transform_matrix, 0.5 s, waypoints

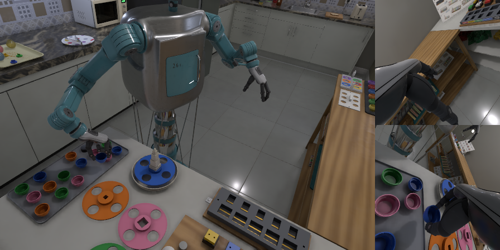R 147 -460 917, 18 -9 -98, 43 90 0, 24, tips 15 20 124, 15 73 125, 6 44 64. L 360 283 1053, 0 0 -100, -100 0 0, 96, tips 15 12 123, 21 -106 124, 4 -106 125. Base. Camera 842 -706 1632, -54 58 -61, 69 72 8
right matrix: -0.886 0.426 0.183 0.147 0.416 0.905 -0.090 -0.460 -0.204 -0.004 -0.979 0.917; gripper: 0.024; thumb: 0.015 0.020 0.124; index: 0.015 0.073 0.125; middle: 0.006 0.044 0.064
left matrix: 0.000 -1.000 0.000 0.360 -1.000 0.000 0.001 0.283 -0.001 0.000 -1.000 1.053; gripper: 0.096; thumb: 0.015 0.012 0.123; index: 0.021 -0.106 0.124; middle: 0.004 -0.106 0.125
base: 0.000 0.000 0.000

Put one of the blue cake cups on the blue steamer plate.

right matrix: -0.909 0.372 0.191 0.222 0.364 0.928 -0.078 -0.363 -0.206 -0.001 -0.979 0.915; gripper: 0.009; thumb: 0.016 0.031 0.122; index: 0.017 0.062 0.123; middle: 0.006 0.045 0.062
